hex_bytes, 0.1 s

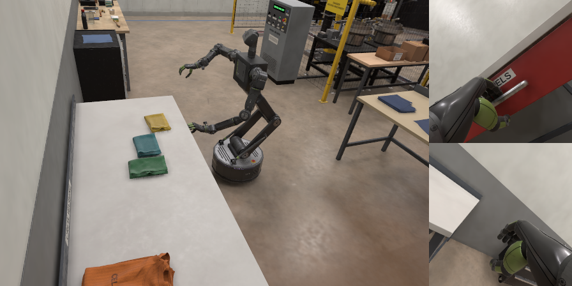R -198 1048 2508, -49 86 -10, -85 -50 -17, 47, tips 15 16 124, 21 78 125, 4 78 125, -13 78 122, -27 80 110. L -126 1298 1968, -83 47 -30, 44 89 16, 41, tips 15 -19 124, 21 -74 125, 4 -75 125, -12 -76 122, -27 -78 109. Base. Camera 2001, 5 58 81, 100 -8 0

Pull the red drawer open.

8008008008008008008148008008008008008008008008008008008008008008008008008008008008008FB800800800800800800800800800800818800800819800800800800
